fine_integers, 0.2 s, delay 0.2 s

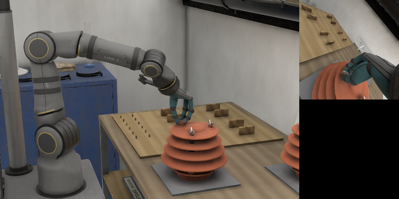R 428 -34 169, 0 0 -100, 97 26 0, 9, tips 12 25 104, 20 45 105, 6 48 106. Base. Camera -31 -1295 628, 26 92 -28, 96 -28 -1
42765,-3350,16926,-19124,-24887,63,872,1231,2520,10430,1979,4512,10458,561,4792,10571,0,0,0

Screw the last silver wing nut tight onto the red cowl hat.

42682,-3466,17350,-19008,-24982,69,1941,1222,1857,10428,1974,5429,10474,546,5647,10538,-8,13,0
